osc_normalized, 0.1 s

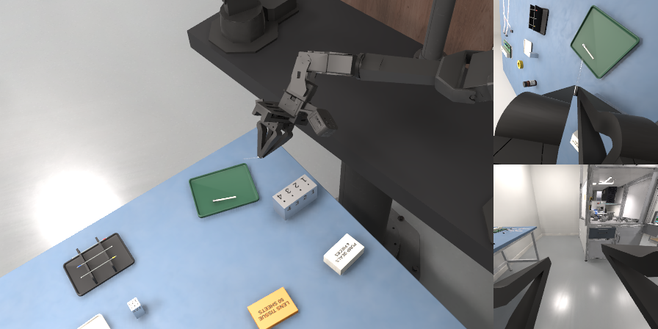R 196 -707 212, 99 -15 -6, -13 -96 25, 66. L 408 27 133, 67 4 -74, -74 -1 -67, 4. Camera 807 566 952, -34 -52 -78, -76 65 -10

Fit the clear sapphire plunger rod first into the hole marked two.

[0.000, 0.000, 0.000, 0.000, 0.000, 0.000, -1.00, -0.026, 0.060, 0.021, 0.230, -0.008, -0.148, 1.00]
